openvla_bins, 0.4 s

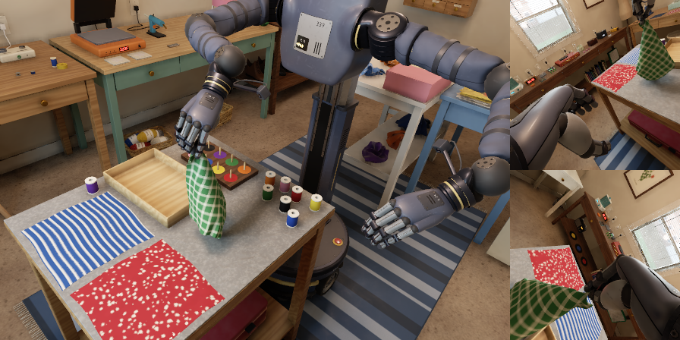R -138 -44 830, -40 80 45, -15 42 -89, 0, tips 14 45 124, 26 49 125, 3 45 125, -12 47 122, -28 49 109. L 263 122 753, -40 64 65, 87 3 50, 63, tips 15 -8 124, 21 -85 126, 4 -85 125, -13 -85 122, -28 -88 109. Base. Camera 1525, 7 -80 -59

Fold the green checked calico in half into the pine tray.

89 126 119 128 128 128 0 128 128 128 128 128 128 128 128 128 128 128 128 128 128 128 128 128 128 128 128 128 166 128 128 128 128 128 128 128 128 128 128 128 128 128 128 128 128 128 128
